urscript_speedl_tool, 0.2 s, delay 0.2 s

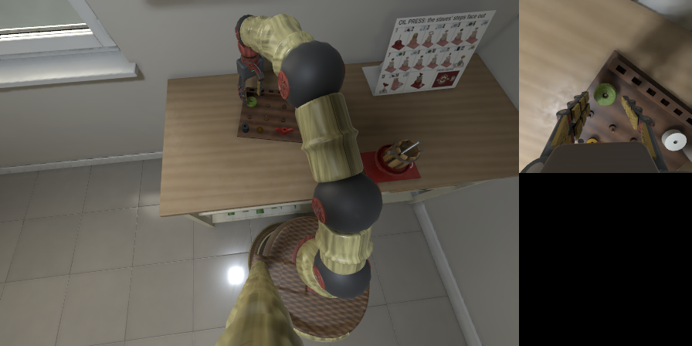R -34 702 643, -1 100 0, 85 0 52, 68. Base. Camera 778, 0 93 36, 100 0 0

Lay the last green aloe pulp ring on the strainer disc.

speedl(in_tool([0.005, -0.004, 0.077, 0.00, 0.00, 0.00]), a=5)
rq_move(124)
set_base([0.000, 0.000, 0.00])
